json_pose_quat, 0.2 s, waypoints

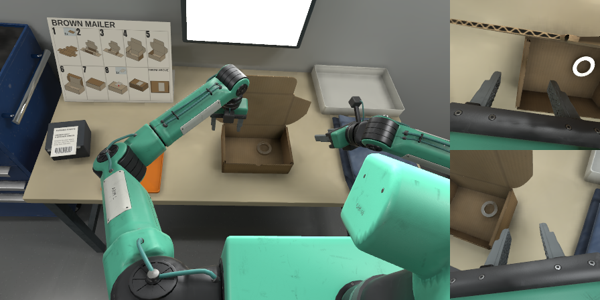R 591 -202 979, 54 28 -80, 46 -89 0, 45. L 640 113 940, 1 0 -100, -2 -100 0, 72. Base. Camera 36 192 1733, 54 -8 -84, -2 -100 8
{"right": {"position": [0.591, -0.202, 0.979], "rotation": [0.076, -0.921, -0.224, -0.311], "gripper": 0.045}, "left": {"position": [0.640, 0.113, 0.940], "rotation": [0.001, 1.000, -0.009, 0.005], "gripper": 0.072}, "base": [0.000, 0.000, 0.000]}

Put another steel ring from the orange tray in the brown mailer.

{"right": {"rotation": [0.075, -0.921, -0.223, -0.310]}, "left": {"position": [0.638, 0.167, 0.947], "rotation": [0.000, 1.000, -0.009, 0.004]}, "base": [0.000, -0.001, 0.000]}
